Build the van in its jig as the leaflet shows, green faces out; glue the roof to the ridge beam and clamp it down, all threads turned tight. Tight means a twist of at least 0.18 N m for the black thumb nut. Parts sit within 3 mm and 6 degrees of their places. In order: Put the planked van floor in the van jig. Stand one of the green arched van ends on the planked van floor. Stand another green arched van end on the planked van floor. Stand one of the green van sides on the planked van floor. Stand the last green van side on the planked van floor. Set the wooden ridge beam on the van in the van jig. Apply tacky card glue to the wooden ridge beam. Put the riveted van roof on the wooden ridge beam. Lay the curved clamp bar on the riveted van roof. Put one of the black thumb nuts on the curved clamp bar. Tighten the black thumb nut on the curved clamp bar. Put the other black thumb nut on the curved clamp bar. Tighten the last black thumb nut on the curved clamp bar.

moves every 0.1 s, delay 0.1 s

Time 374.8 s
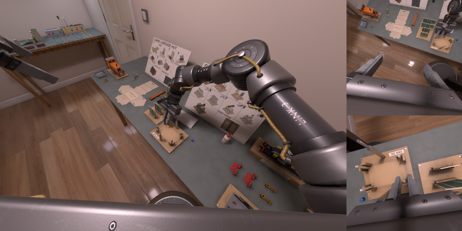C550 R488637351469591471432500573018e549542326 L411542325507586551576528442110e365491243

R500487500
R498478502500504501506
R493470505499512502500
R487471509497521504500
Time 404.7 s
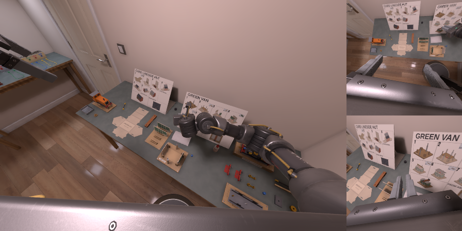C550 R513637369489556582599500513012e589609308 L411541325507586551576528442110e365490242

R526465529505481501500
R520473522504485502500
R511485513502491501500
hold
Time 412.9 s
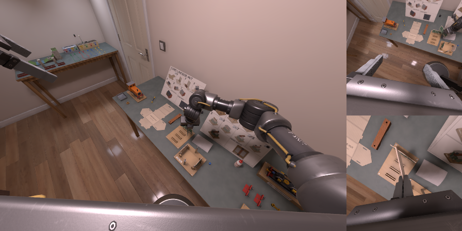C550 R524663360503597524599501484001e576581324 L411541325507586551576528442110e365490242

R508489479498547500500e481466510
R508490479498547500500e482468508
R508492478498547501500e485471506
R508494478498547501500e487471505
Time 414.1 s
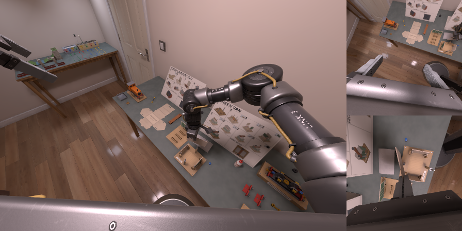C550 R532660335517598491453500412001e569559328 L411541325507586551576528442110e365490242

R502527493500518501500e507525497
R501521497500508500500
R500511498
R499504499
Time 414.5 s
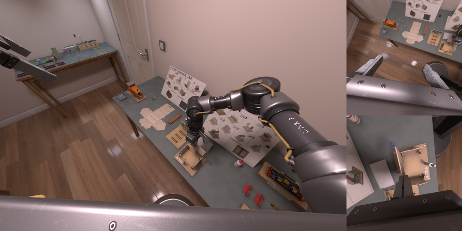C550 R532670330512598486428499431001e573568327 L411540325507586551576528442110e365490242

hold
hold
hold
hold
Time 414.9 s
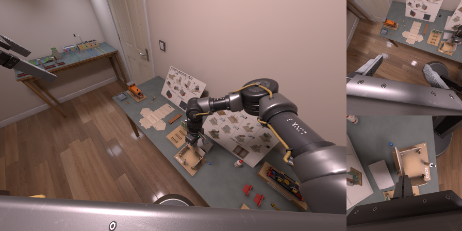C550 R532671330512598487427500431001e573569327 L411541325507586551576528442110e365490242

hold
hold
R500503501
R500506501501501500500
R499507501
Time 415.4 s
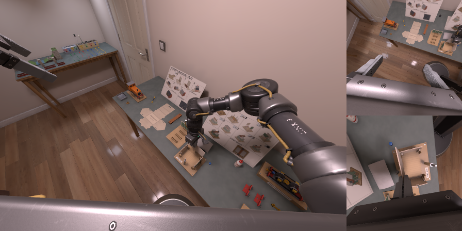C550 R532672331512598487427500431001e572569327 L411541325507586551576528442110e365490242

R499507500
R500504500
R502501499
R502500498
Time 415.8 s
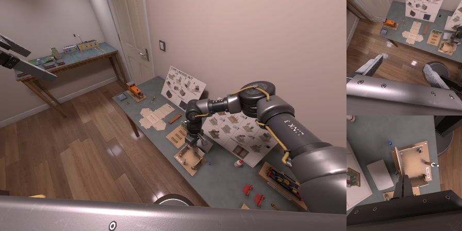C550 R532674331512598487427500432001e572571326 L411541325507586551576528442110e365490242

R502500498
R501501499499500500500
R500502500498500499500
R499503501498500498500
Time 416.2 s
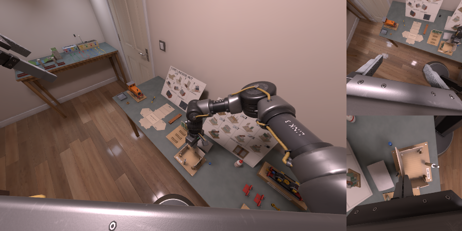C550 R533674330513598486427500432001e572572326 L411541325507586551576528442110e365490242

R499503501498500497500
R499503501497500497500
R499504500497500497500
R500509501
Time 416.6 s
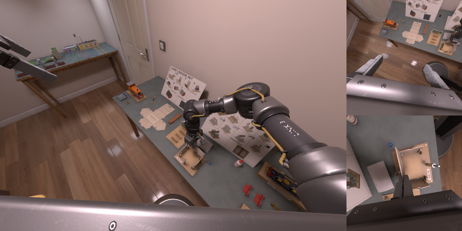C550 R532675331516597483427500432001e568573326 L411541325507586551576528442110e365490242

R500514501
R500516500
R500515500
R499513500
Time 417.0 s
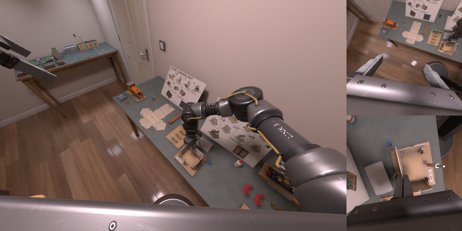C550 R532681331517597482427500432001e565576326 L411541325507586551576528442110e365490242

R499512500
R500512500
R501513500
R501514500
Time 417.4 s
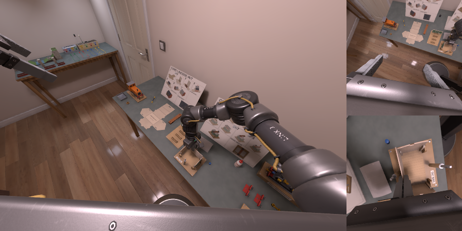C550 R532686331517597482427500432001e564580325 L411541325507586551576528442110e365490242

R500514500
R500509500
hold
hold
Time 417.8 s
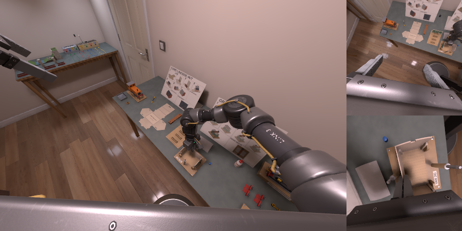C550 R532690331517597482427500432001e562584324 L411541325507586551576528442110e365490242

hold
hold
R501501500500500500510
hold
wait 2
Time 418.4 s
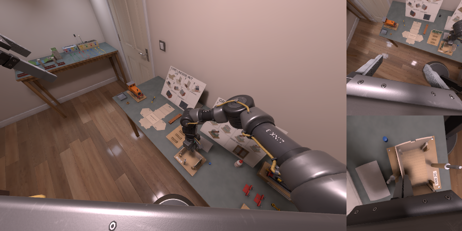C550 R532690331517597482427500432008e562584324 L411541325507586551576528442110e365490242

R500495500
R500487499
R500476500500500500513e508480505
R500465500e509472507
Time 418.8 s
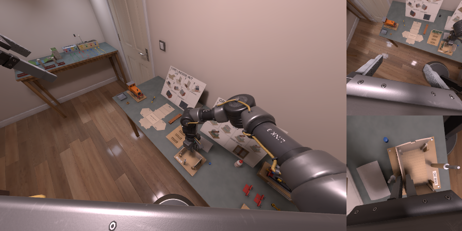C550 R532688331518597482427500432011e563583324 L411541325507586551576528442110e365490242

R504461506500491499500
R502468513499474498500
R502480520498462497500
R501488523498458496500
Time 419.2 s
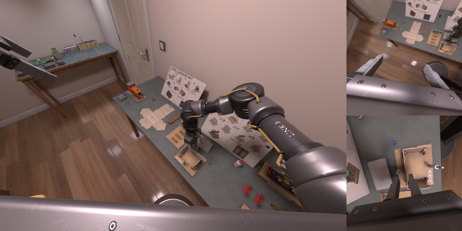C550 R532674334522597486445500417024e560570327 L411541325507586551576528442110e364490242

R500494524499457496500e474482500
R500496525500456496500
R501498524500456496500e484493500
R501499524500456496500e496504500
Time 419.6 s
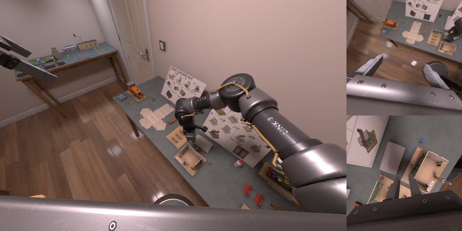C550 R533672343531595499495501400024e553565327 L411541325507586551576528442110e365490242

R500500524501457496500e508509500
R499501525502458497500e511507501
R498503524503458497500e516505501
R497502524503458497500e523504501
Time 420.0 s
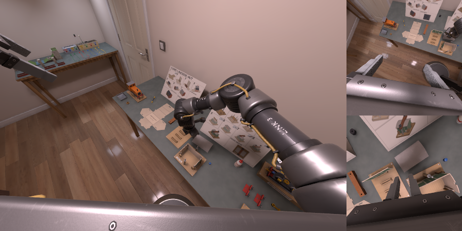C550 R532671353530593519553500415024e554566327 L411540325507586551576528442110e365490242

R496502523503458498500e530509500
R497503522503458498500e533505500
R497504522504458499500e538507498
R496505521504459499500e541510496
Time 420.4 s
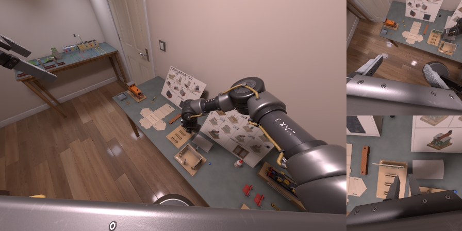C550 R531673363516591537591500460024e565569327 L411541325507586551576528442110e365490242

R495505521504459500500e539507495
R494506520503459501500e536507494
R495506519503459501500e534510492
R494508518503460502500e527513492
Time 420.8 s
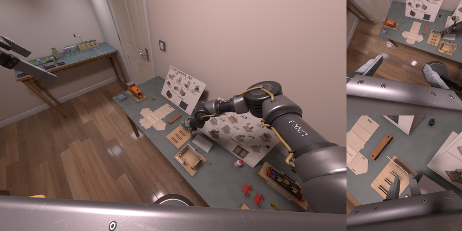C550 R529675371493589545599500516024e579571326 L411541325507586551576528442110e365490242

R495509516503464503500e518516493
R497512511502472502500e510516494
R497510507502481502500
R498506503501490501500
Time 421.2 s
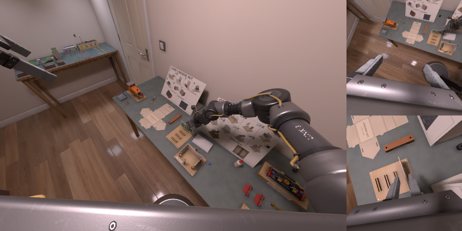C550 R527679378470587539579500561024e586577323 L411540325507586551576528442110e365490242

R499502502500496501500
hold
hold
hold
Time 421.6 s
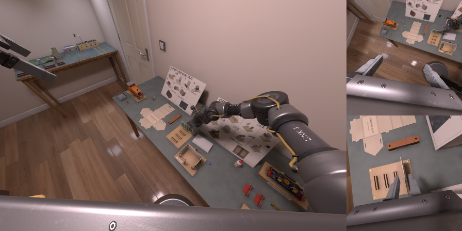C550 R527680379466587536573500568024e587579322 L411540325507586551576528442110e365490242

R500511499500499500500
R500522499500498500500
R500527499e493526493
R500521500e495523493
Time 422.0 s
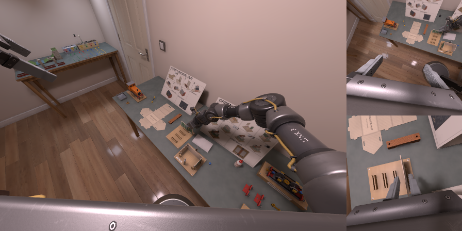C550 R527685379465587536572501569024e585582322 L411540325507586551576528442110e365490242

R500515500
R500509500500500500476
hold
hold
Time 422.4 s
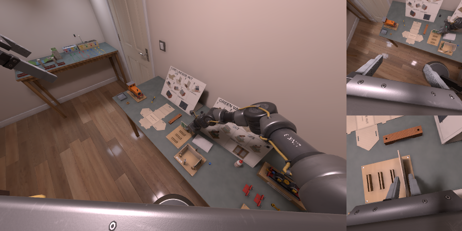C550 R527692379465587535572501569024e583589320 L411541325507586551576528442110e365490242

hold
hold
hold
hold
hold
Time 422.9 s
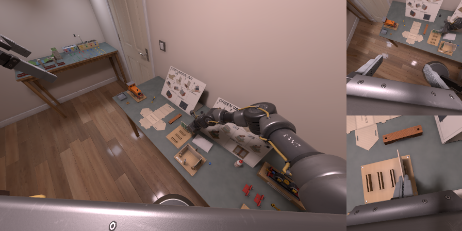C550 R527692379465587535572501569001e583589320 L411541325507586551576528442110e365490242

R500492500
R500483499
R500472495
R500465487
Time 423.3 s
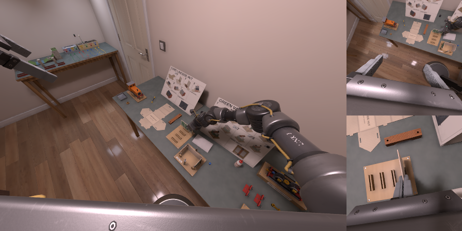C550 R527687378465587536572501569001e584587320 L411541325507586551576528442110e365490242

R498460474
R498461460499500499500
R497465450498500498500
R496470445e518476498
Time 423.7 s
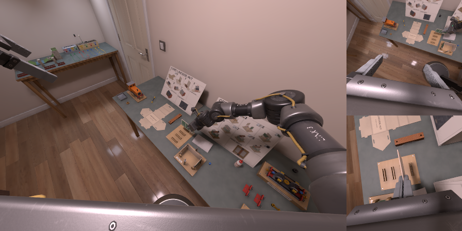C550 R526670364466587535572500569001e597573320 L411541325507586551576528442110e365490242

R496477442498500499500
R497483440498500498500
R496488438497500498500
R496493438e495498502
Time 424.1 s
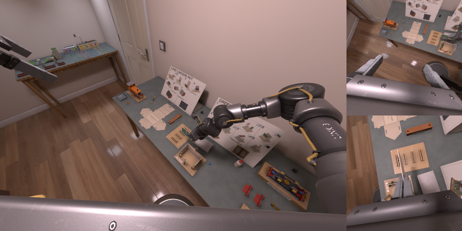C550 R525663343468589534572500569001e601568320 L411541325507586551576528442110e365490242

R496502439498500499500
R497510444498500498500
R498519459
R499523476
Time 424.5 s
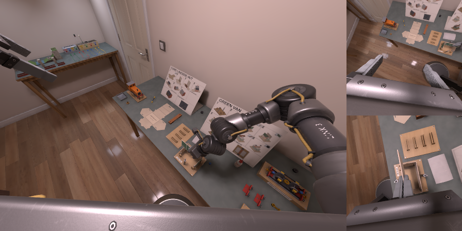C550 R523664319470590532572500569001e598570321 L411540325507586551576528442110e365490242

R499518489
R500509495499500500500
R500503498
hold
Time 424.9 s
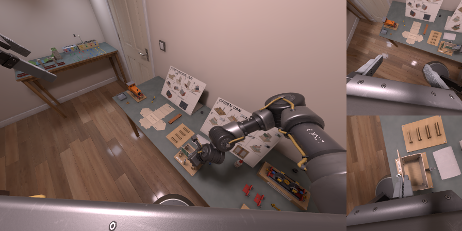C550 R523670315470590531572501569001e597578319 L411540325507586551576528442110e365490242

hold
hold
hold
hold
R500503501
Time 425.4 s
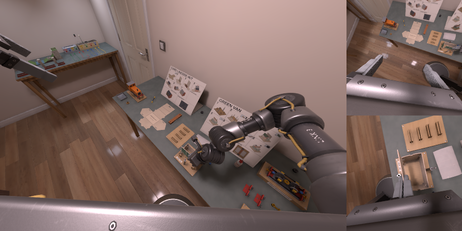C550 R523670315470590531572501569001e597578319 L411541325507586551576528442110e365490242

R499506501
R499507500501500499500
R499506500
R498504501
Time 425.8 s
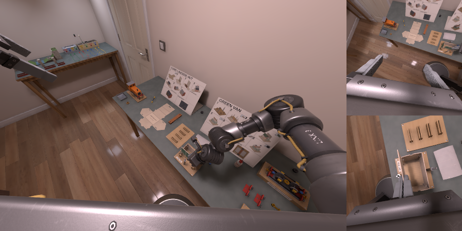C550 R523672315471590531573500569001e597580319 L411540325507586551576528442110e365490242

R498502502
R498500502
R498500502
R499501501501500501500
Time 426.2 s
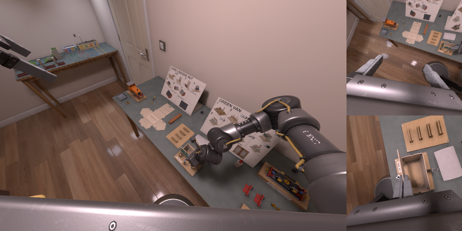C550 R522673315471590531572499569001e596581319 L411540325507586551576528442110e365490242

R500502500502500502500
R501503499502500503500
R501503499503500503500
R501503499503500503500
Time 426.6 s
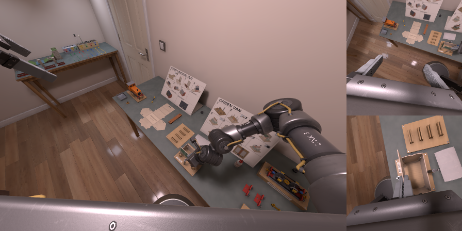C550 R522674316469589533572500569001e598583317 L411540325507586551576528442110e365490242

R501504498503500503500
R501509499
R501514499e502509495
R501515500e499509496
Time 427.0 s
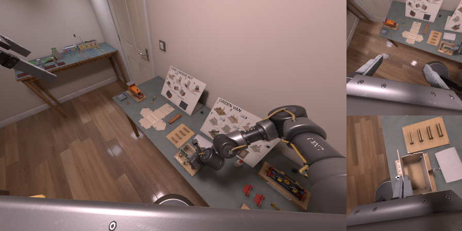C550 R522676315466587536572500569001e603588313 L411540325507586551576528442110e365490242

R501515500e501511494
R500513500e503513492
R500512500e504514491
R500512500e504516489
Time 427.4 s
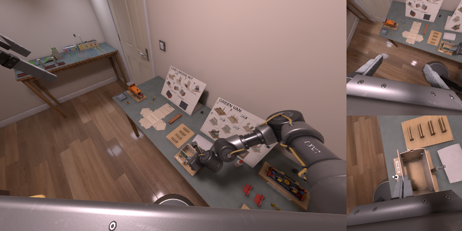C550 R523682315466587536572500569001e604592311 L411541325507586551576528442110e365490242

R500514500e503516489
R500514500e501513492
R500513500e499510494
R500509500e499506497
